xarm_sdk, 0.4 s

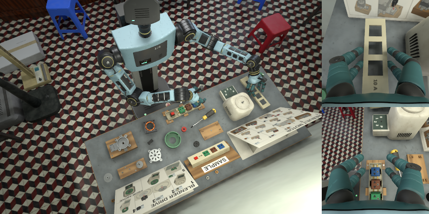R 400 196 946, 0 67 -75, 100 0 0, 49, tips 19 -33 131, 19 32 131, -19 32 131, -19 -32 131. L 494 594 850, 66 5 -75, 8 -100 0, 51, tips 19 33 131, 19 -33 131, -19 -35 131, -19 36 132. Base. Camera 736 -203 2043, -32 13 -94, 41 91 -1
right.set_servo_cartesian([399.7, 195.7, 945.9, 179.9, -41.7, 90.3])
right.set_gripper_position(369)
right.move_thumb(18.6, -32.6, 131.2)
right.move_index(18.6, 32.1, 130.8)
right.move_middle(-18.6, 32.1, 131.1)
right.move_ring(-18.6, -32.5, 131.1)
left.set_servo_cartesian([494.1, 594.0, 850.1, -179.9, -41.8, 4.5])
left.set_gripper_position(385)
left.move_thumb(18.6, 33.3, 131.0)
left.move_index(18.6, -33.5, 131.0)
left.move_middle(-18.6, -35.2, 131.3)
left.move_ring(-18.6, 35.6, 131.5)
base.move(0.0, 0.0, 0.0)

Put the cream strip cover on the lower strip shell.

right.set_servo_cartesian([399.7, 195.6, 945.8, 179.9, -41.7, 90.3])
right.set_gripper_position(373)
right.move_thumb(18.6, -32.8, 131.2)
right.move_index(18.6, 32.5, 130.9)
right.move_middle(-18.6, 31.9, 131.1)
right.move_ring(-18.6, -32.3, 131.2)
left.set_servo_cartesian([492.9, 597.0, 889.8, -180.3, -42.0, 24.6])
left.move_thumb(18.6, 33.5, 131.2)
left.move_index(18.6, -33.6, 131.2)
left.move_middle(-18.6, -29.3, 130.5)
left.move_ring(-18.6, 28.6, 130.5)
